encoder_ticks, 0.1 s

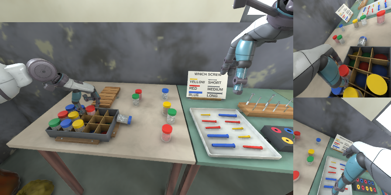R joints 138 47 -73 121 75 -97 70, 670 -116 306, 0 0 -100, 100 0 0, 119, tips 21 -14 152, 30 130 154, 6 130 155. L joints -24 88 62 116 95 -56 -9, 623 468 78, -1 0 -100, -86 52 1, 35, tips 22 -19 153, 22 -94 155, 9 -55 82. Torso joints 287. Camera 260 29 456, 79 27 -55, 32 -95 0
3622,2583,1222,3422,2905,939,2847,119,21,-14,152,30,130,154,6,130,155,1770,3049,2753,3364,3130,1413,1949,35,22,-19,153,22,-94,155,9,-55,82,287

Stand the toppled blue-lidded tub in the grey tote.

3622,2584,1222,3422,2905,940,2846,119,21,-14,152,30,130,154,6,130,155,1793,3060,2768,3387,3094,1380,2016,41,22,-16,153,21,-99,155,9,-54,90,287
